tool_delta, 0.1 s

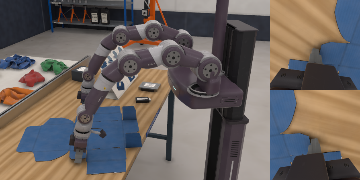R -292 802 1506, -20 98 -2, -10 0 99, 0. L -247 801 1064, -20 98 -2, -10 0 100, 0. Base. Camera 821, 0 41 91, 100 1 0

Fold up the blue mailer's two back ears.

R499497504500500500500 L500504505500500500500 B500500500
